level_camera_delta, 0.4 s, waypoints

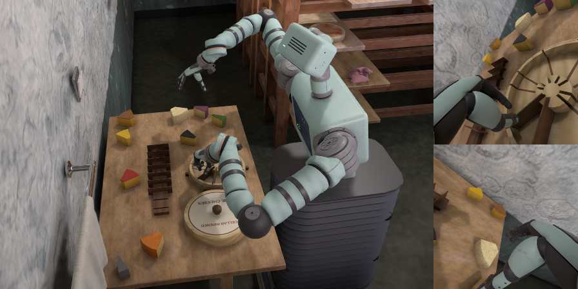R -115 902 1492, 0 100 0, -98 0 21, 81, tips 13 -10 103, 18 89 104, 3 90 105. L -70 1020 1138, -7 100 4, 77 9 -64, 5, tips 12 -27 105, 13 -51 105, 6 -37 56. Base. Camera 1098, -1 62 78, 100 2 0

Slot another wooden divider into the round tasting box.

R500500500 L414491509485542511503t500502500i500498500m500500505 B500500500
